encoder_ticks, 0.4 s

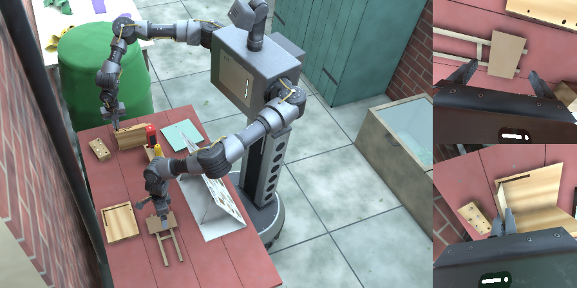R joints 92 42 -124 87 -57 4 -121, 536 -380 105, 0 1 -100, -97 23 0, 4. L joints 84 9 -118 63 -62 8 -48, 604 154 79, 0 0 -100, -26 -97 0, 110. Torso joints 837. Base. Camera 990 997 1576, -40 -52 -75, -81 58 4
3096,2524,633,3040,1403,2090,674,4,3007,2152,705,2760,1347,2135,1499,110,837,0,0,2048

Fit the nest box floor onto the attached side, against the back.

3092,2528,634,3042,1411,2086,672,1,3007,2151,705,2758,1347,2136,1498,110,837,0,0,2048
